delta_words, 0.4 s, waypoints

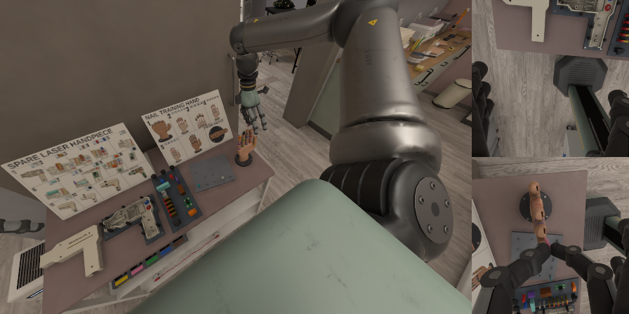R 58 461 542, 8 99 -13, 56 -15 -82, 0, tips 0 -8 145, 23 78 145, 0 6 146, -23 77 145. L -491 355 37, 0 100 0, 82 0 57, 126, tips 0 76 145, 23 -74 147, 0 -74 147, -23 -74 147. Base. Head -35 53. Camera 746, 0 80 60, 100 0 0

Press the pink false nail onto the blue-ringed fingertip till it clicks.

R right 2 down 14 near 1 tipnear 1 cw 1 tipright 1t500512494i500500500m500480490r500500500 L right 0 B500500500
